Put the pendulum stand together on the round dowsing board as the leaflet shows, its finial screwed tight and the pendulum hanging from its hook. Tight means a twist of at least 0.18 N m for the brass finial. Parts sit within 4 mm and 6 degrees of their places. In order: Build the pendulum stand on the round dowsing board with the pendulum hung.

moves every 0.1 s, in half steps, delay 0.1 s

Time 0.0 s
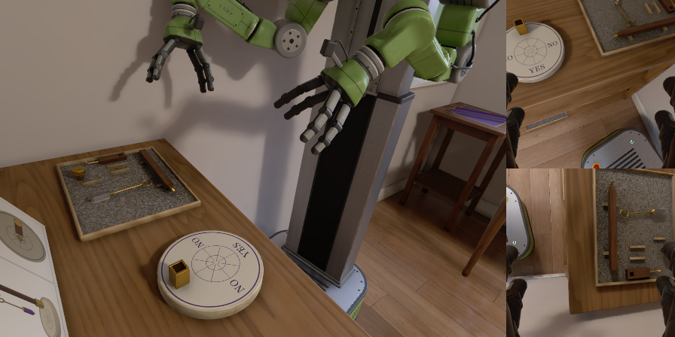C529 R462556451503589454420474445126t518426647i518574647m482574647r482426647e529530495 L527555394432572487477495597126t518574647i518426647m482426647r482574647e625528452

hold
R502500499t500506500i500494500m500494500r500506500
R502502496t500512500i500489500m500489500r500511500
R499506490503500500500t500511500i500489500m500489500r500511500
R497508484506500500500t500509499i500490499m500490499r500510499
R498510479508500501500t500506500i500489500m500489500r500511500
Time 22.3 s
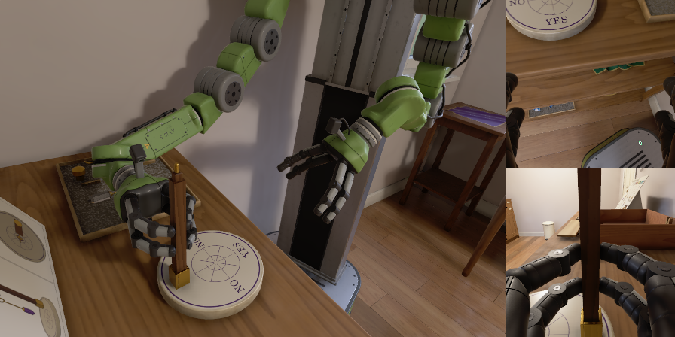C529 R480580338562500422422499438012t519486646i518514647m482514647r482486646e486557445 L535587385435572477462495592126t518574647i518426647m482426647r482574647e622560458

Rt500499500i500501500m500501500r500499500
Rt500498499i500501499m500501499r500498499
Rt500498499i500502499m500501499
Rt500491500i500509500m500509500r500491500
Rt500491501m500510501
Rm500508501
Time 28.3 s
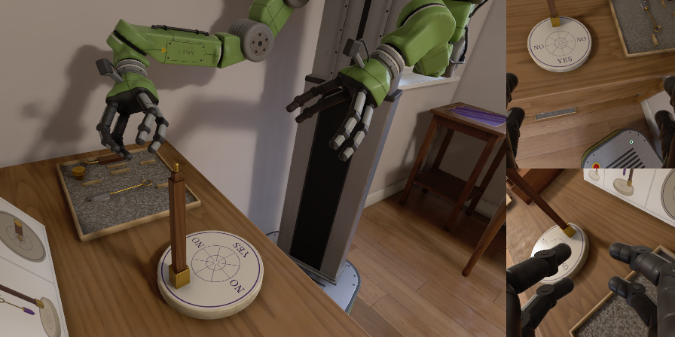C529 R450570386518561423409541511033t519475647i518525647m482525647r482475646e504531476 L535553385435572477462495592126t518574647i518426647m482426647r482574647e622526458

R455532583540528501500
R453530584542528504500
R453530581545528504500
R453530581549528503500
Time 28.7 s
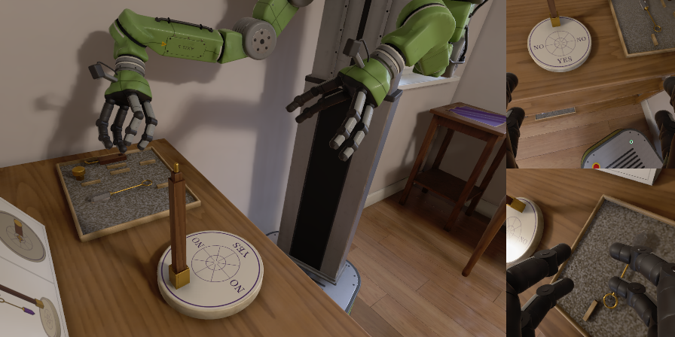C529 R439577404504580440415534540033t519475647i518525647m482525647r482475646e505529477 L535553385435572477462495592126t518574647i518426647m482426647r482574647e622526458

R454532578551528502500
R455536574550528497500
R457538570547528494500
R462536563542526494500
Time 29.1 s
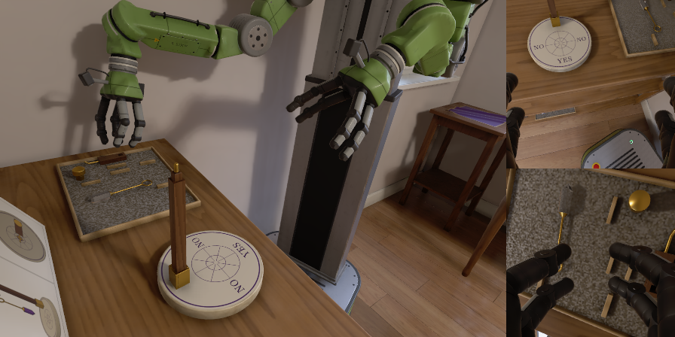C529 R429585421496596472426516566033t519475647i518525647m482525647r482475646e499527474 L535553385435572477462495592126t518574647i518426647m482426647r482574647e622526458

R469534553535522494500
R475530542526518494500e463498481
R480524532520514493500e466500484 Le499504498
R487518522513510494500
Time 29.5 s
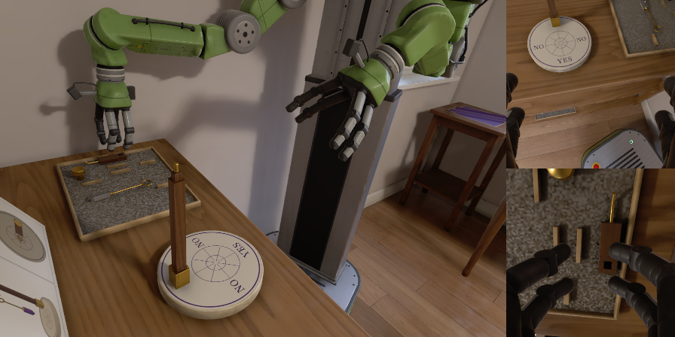C529 R422592432498600494439503579033t519475647i518525647m482525647r482475646e491526471 L535553385435572477462495592126t518574647i518426647m482426647r482574647e622527458

R490508513509506498500
R498504507
hold
hold
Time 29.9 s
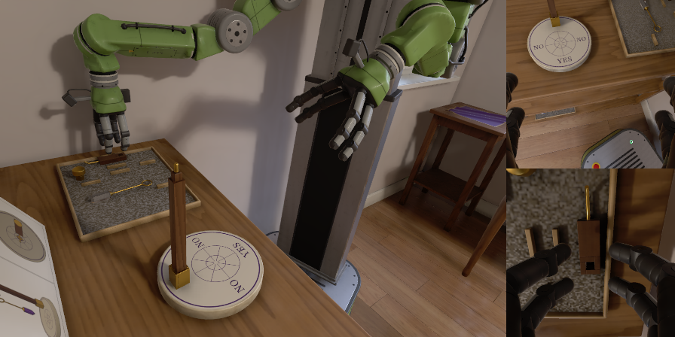C529 R421595435500600500442500581033t519475647i518525647m482525647r482475646e489526470 L534553385435572477462495592126t518574647i518426647m482426647r482574647e622527458

hold
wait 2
R503504500
R502508499
R502510499
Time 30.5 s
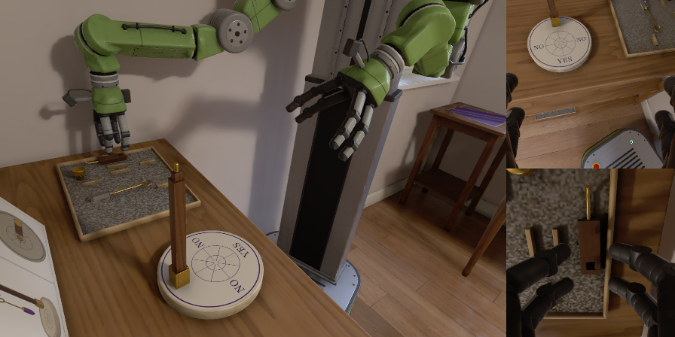C529 R421595435500600500441500581033t519475647i518525647m482525647r482475646e489526470 L535553385435572477462495592126t518574647i518426647m482426647r482574647e622527458

R503510497
R506510498
R503508497
R503508497
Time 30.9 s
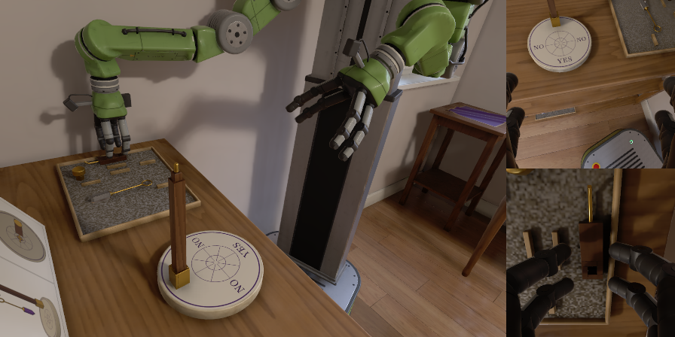C529 R421598434500600500441500581033t519475647i518525647m482525647r482475646e489526469 L535553385435572477462495592126t518574647i518426647m482426647r482574647e622527458

R502510499
R503510500
R503506500
R503504500
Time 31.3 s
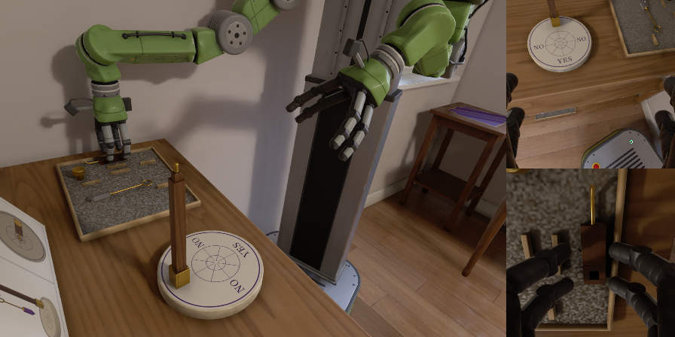C529 R421600434500600500441500581033t519475647i518525647m482525647r482475646e489527469 L535553385435572477462495592126t518574647i518426647m482426647r482574647e622527458

R501506502
R501506502
R501504502
R503506500
